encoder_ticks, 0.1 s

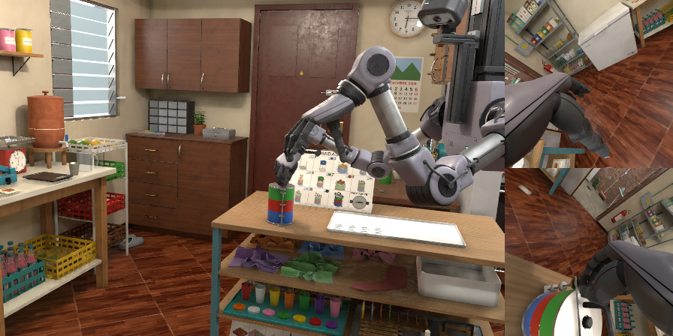R joints 29 36 88 58 -85 -56, 584 -445 969, 20 -15 -97, 58 81 -1, 18, tips 15 31 123, 22 64 125, 5 64 125, -11 40 63, -27 38 56. L joints 57 26 95 27 -115 3, 592 425 1214, 0 0 -100, -100 0 0, 96, tips 15 12 123, 26 -105 124, 5 -106 125, -16 -106 122, -40 -102 103. Torso joints 789. Base. Camera 742 1395 1357, -1 -98 -18, -100 1 4
2381,2459,3047,2705,1079,1409,18,15,31,123,22,64,125,5,64,125,-11,40,63,-27,38,56,2696,2349,3131,2360,744,2077,96,15,12,123,26,-105,124,5,-106,125,-16,-106,122,-40,-102,103,789,0,0,2048

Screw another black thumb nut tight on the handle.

2327,2388,3144,2422,1132,1753,3,18,56,113,21,50,120,5,50,119,-11,40,61,-27,38,55,2697,2348,3130,2359,745,2077,96,15,12,123,26,-105,124,5,-106,125,-16,-106,122,-40,-102,103,789,0,0,2048
